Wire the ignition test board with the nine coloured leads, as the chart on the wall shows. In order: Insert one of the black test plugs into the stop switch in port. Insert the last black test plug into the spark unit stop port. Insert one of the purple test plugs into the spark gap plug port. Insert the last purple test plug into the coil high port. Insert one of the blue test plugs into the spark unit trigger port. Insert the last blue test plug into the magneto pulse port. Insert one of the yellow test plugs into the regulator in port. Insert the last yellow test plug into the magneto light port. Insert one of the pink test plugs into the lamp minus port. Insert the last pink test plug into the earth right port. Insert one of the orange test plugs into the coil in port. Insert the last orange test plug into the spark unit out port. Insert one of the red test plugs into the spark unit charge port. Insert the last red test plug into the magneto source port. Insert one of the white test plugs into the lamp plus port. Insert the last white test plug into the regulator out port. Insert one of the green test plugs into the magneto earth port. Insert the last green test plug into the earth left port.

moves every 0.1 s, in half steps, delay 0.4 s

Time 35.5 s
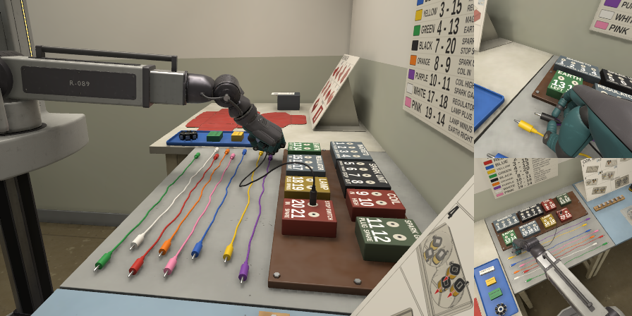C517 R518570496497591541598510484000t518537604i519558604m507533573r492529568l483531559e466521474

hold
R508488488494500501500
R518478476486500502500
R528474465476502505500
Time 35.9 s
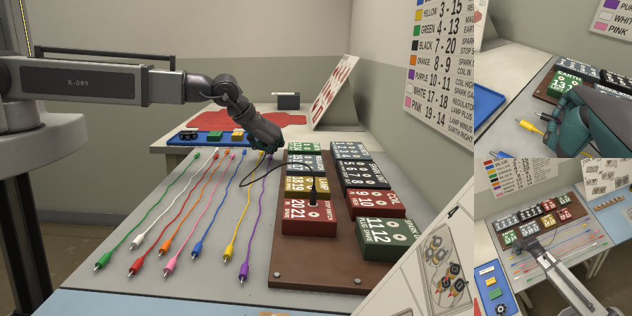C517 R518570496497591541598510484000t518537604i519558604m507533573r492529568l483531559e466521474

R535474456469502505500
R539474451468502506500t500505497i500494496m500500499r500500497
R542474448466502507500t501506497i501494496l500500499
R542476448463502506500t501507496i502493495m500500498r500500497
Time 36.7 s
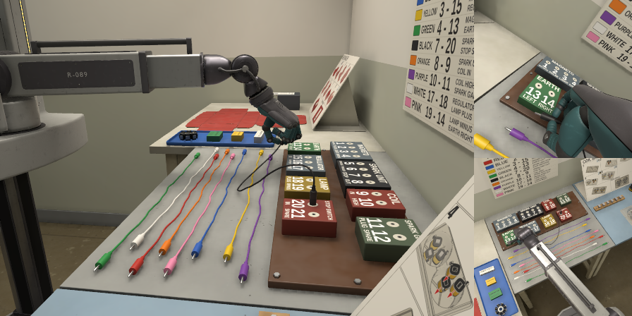C517 R529561481493599511597509479000t518537604i519558604m507533572r492529566l483531558e478511475

R540490449463502506500
R540492449463502506500
R540494449463500506500
R540494449461500507500
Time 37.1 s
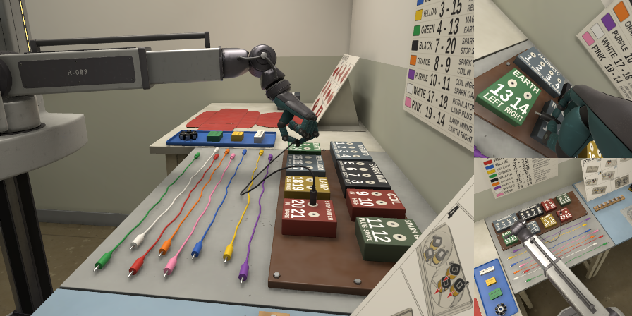C517 R537558469488598484597507475000t518537604i519557603m507533570r492528565l483531557e489508477

R540494449461502507500
R542494448462502504500
R540494449462502504500
R540494449463502506500
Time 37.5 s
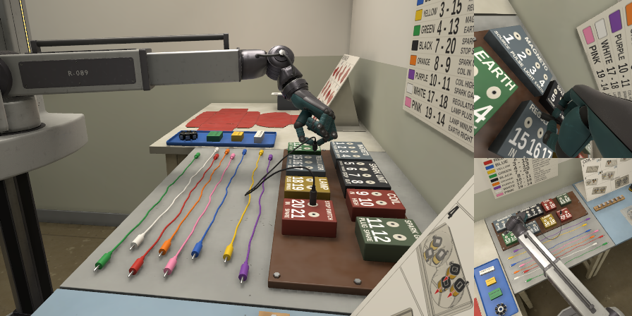C517 R546556457484590458596504472000t518537604i519557603m507533570r492529564l483531557e500509479

R542494448463500506500
R540494449463500506500
R537496452465502505500
R535496456468502506500
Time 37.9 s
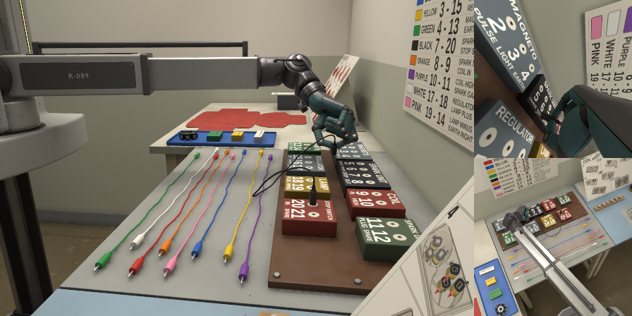C517 R555554446480574436595500470000t518537604i519557603m507533570r492529564l483531557e511514480

R529500463474500505500
R519510474484500503500
R510518484489500501500i501494497
R504514494t500505497i501496499
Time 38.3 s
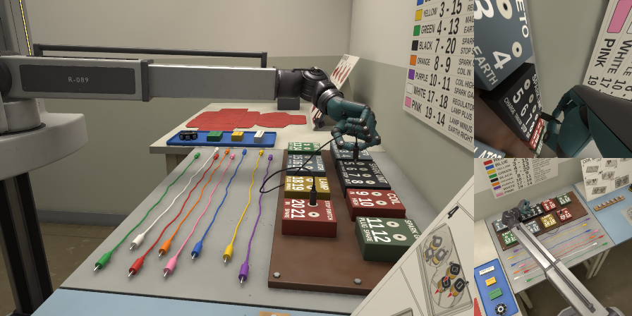C517 R563551435476554420595496469000t518537604i519557603m507533570r492529564l483531557e522521479

Ri500497499l500500501
Rm500500501r499501499l500500502
Rt500504497m500500502
Ri501496497l501500502
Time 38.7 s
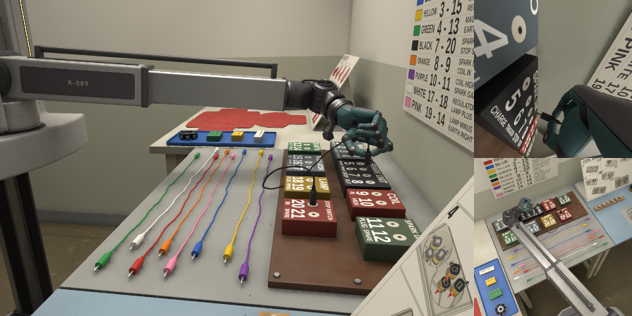C517 R567553430474544414595494469000t518537604i519557603m507533570r492529564l483531557e528527478

hold
R500502496502500504500
R499506494501500506500
R499506494
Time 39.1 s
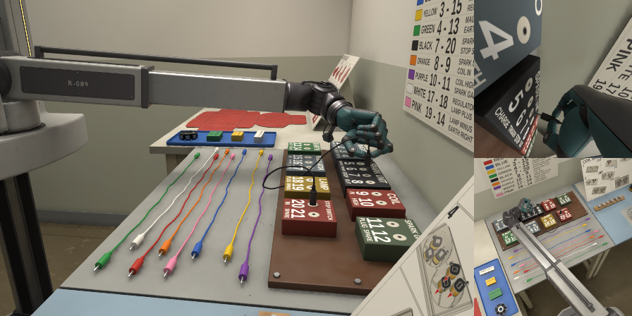C517 R567553430475544414595494469000t518537604i519558604m507533571r492529565l483531557e527528478

R498506496
R499508498
R499508498
hold
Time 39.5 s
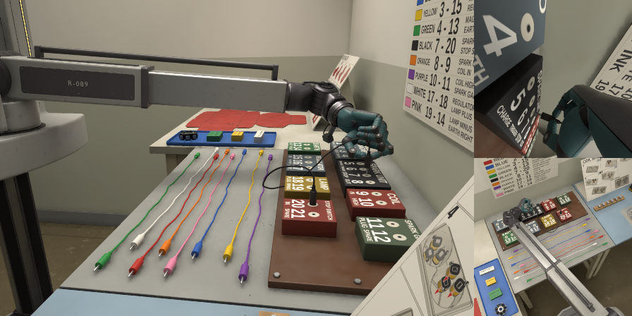C517 R567554429473543414595497469000t518537604i519558604m507533572r492529565l483531558e528529477

hold
hold
R502502499t500506497i501493497m500500501r500500499l501500502
Rt501510495i502490495
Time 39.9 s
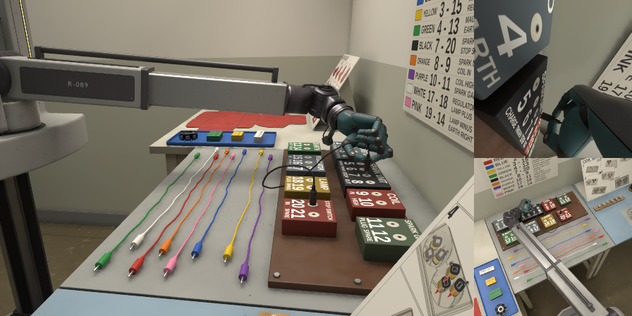C517 R567556429473543414595497469000t518537604i519558604m507533572r492529565l483531558e528530477

R502504499m500500499r500500498l501500501
R501508497t502510494i502490494l501500500
R501510497t502513492i502489493m500500498
R501510497t503515491i502487492
R501510497t503517489i503486491
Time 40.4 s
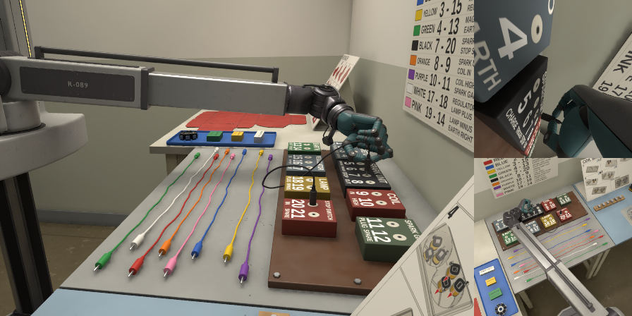C517 R567556429473543414595496469000t517537604i519558604m507532572r492529565l483531558e528530477

Rt504519487i504485489
Rt504521485i504484488l501500500
Rt505522484i504483488m500500499
hold
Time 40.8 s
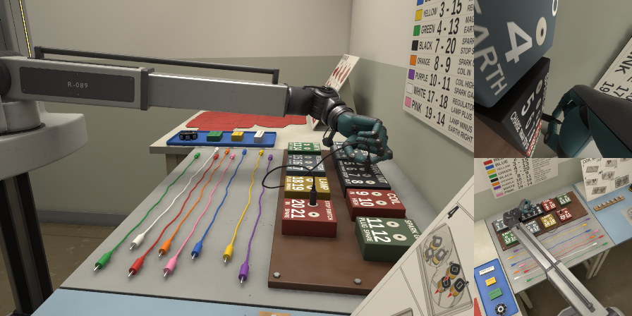C517 R567557430474543414595496469000t517537604i519557603m507533571r492529565l483531557e528531477

R498508496501500497500
R498514495502500495500
R498518495503500497500
R500520496
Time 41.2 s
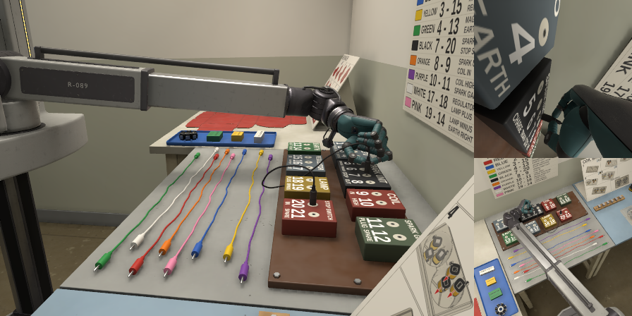C517 R567557430474543414595496469000t516537604i519556603m507532570r492529564l483531557e528532477

R500520496
hold
hold
R500514496
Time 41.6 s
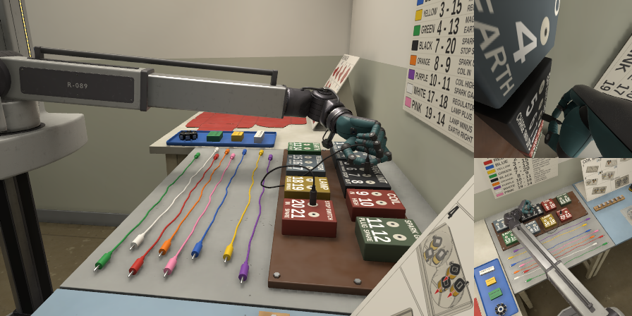C517 R567558429475545414595494469000t516538604i519556603m507532570r492529564l483531557e527532477

R500518496
hold
R500518496t505520485i504482486
hold
hold
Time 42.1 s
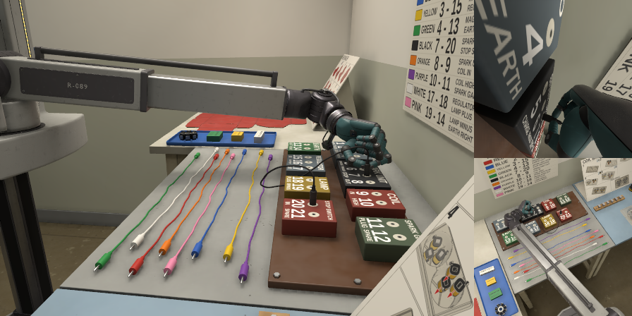C517 R567559429475545414595494469000t515538604i519556603m507532570r492529564l483531557e527533477

R500512496t506519486i504483487
R500506496t506517488i504484488
R500500496t505516489i503486489
R499494498t505515490i503487491
R499494498
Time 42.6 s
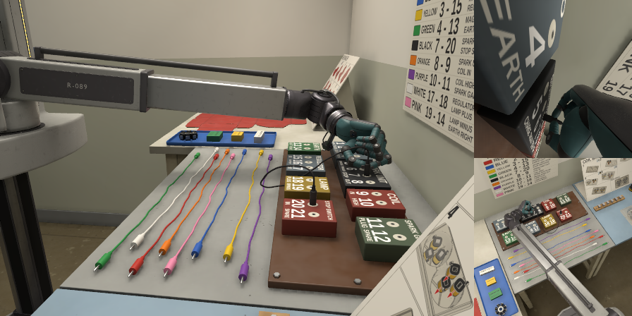C517 R567560430475545415595494469000t514538604i519557603m507532570r492529564l483531557e528533477

Rt503511493i502491494r500500498
hold
Rt502513491i502490493
Rt501510494i501492495
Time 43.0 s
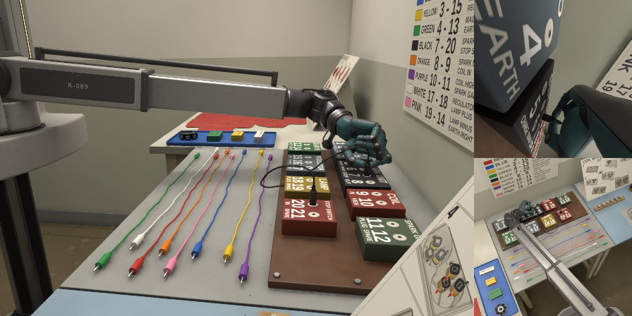C517 R567559429475545415595495469000t516537604i519556603m507532570r492529564l483531557e527532477

Rt500504498i500497498r500500499l500500501
R501500497t500499500i501500500r500500501l500500501
Ri500501500r500500501l501500500
Rt500499499i500501500r499500500l501500500
Ri500501500r500500499
Rt501497500i500503501
Rt500493501i499508502m500500505r500500503l500500503
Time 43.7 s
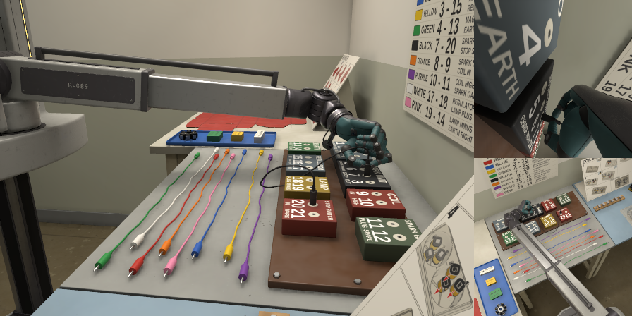C517 R567559429475545414595495469000t516536605i519557603m507532570r493529564l483531557e527532477

Rt501493500i498508502m500501510r499501507l500500505
Rt501497499i499504501m500502511r499501505l499501510
R499498498t501502499i499499500m500503510r499500503l500500506
R499480498m500501503r500501503
R499460498m500501503r500501503l500501502
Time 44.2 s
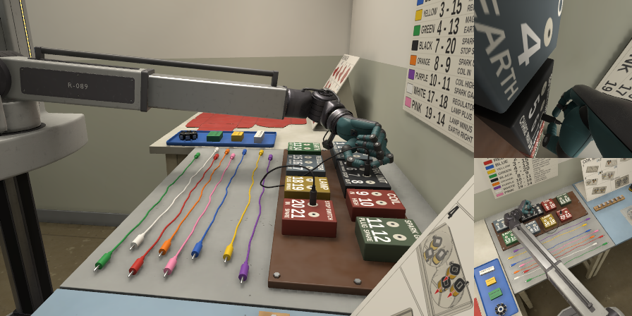C517 R567559429475545414595494469000t516532605i519561604m507532571r493529565l483531557e528532477

R499444498m499501503r500501503l500501503
R501436497r499501503
R501440497m500501503r499501503l500501502
R501446497m500501502l500501502
